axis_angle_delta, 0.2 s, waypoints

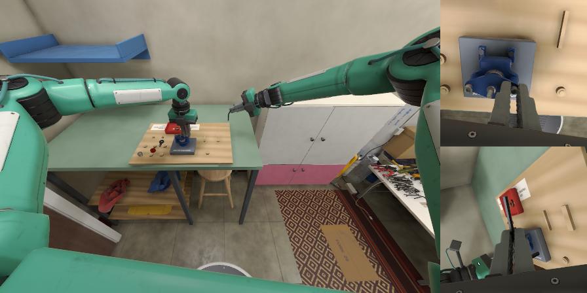R 761 19 177, 21 84 -50, -11 -48 -87, 4. L 647 222 102, 0 0 -100, 0 -100 0, 9. Camera 138 10 535, 71 8 -70, 11 -99 0

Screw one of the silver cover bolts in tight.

right position: 0.0 0.0 0.0; gripper: 0.0
left position: 0.0 0.0 0.1; rotation: 0.00 0.00 -1.00 30.9; gripper: 0.7
